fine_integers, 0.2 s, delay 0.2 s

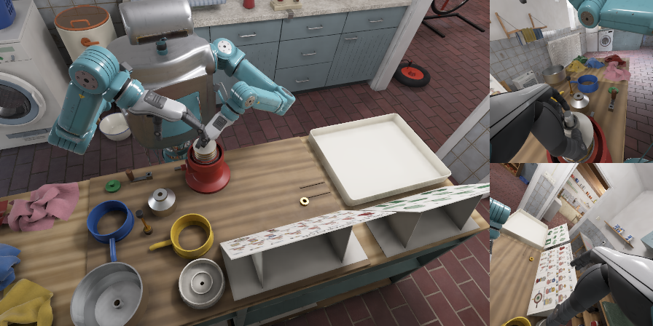R 557 -121 1271, 11 13 -99, 63 75 17, 96, tips 15 -11 123, 24 103 125, 6 105 125. L 376 2 1024, -41 -28 -87, -58 81 1, 26, tips 16 -19 106, 16 -76 108, 6 -44 74. Base. Camera 1018 -246 1767, -51 35 -79, 52 85 4
55672,-12096,127120,10548,28900,2510,9600,1516,-1085,12343,2351,10285,12496,619,10494,12532,37574,172,102410,8138,-25110,2048,2613,1573,-1853,10637,1628,-7570,10775,592,-4362,7439,0,0,0

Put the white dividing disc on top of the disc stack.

53783,-13239,120734,10341,29056,2494,7189,1531,243,12441,2394,8875,12536,615,9130,12530,38904,1219,106827,8780,-25187,2095,2603,1568,-1798,10641,1620,-7600,10756,611,-4323,7421,-8,-4,0
